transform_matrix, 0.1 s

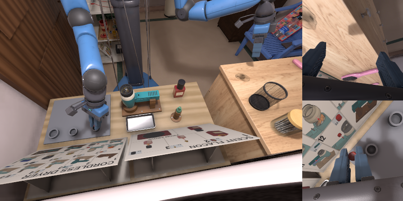R 613 -160 906, 33 -27 -90, -61 -79 1, 15. L 359 620 1045, 24 35 -90, -79 62 3, 94. Base. Camera 843 52 1461, -51 6 -86, 11 99 1
right matrix: 0.717 -0.612 0.334 0.613 -0.551 -0.791 -0.266 -0.160 0.427 0.006 -0.904 0.906; gripper: 0.015
left matrix: -0.567 -0.787 0.243 0.359 -0.705 0.616 0.350 0.620 -0.426 0.027 -0.904 1.045; gripper: 0.094
base: 0.000 0.000 0.000

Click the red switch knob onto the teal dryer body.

right matrix: 0.623 -0.728 0.285 0.609 -0.656 -0.686 -0.316 -0.121 0.426 0.010 -0.905 0.926; gripper: 0.000
left matrix: -0.567 -0.787 0.243 0.359 -0.705 0.616 0.350 0.620 -0.426 0.027 -0.905 1.045
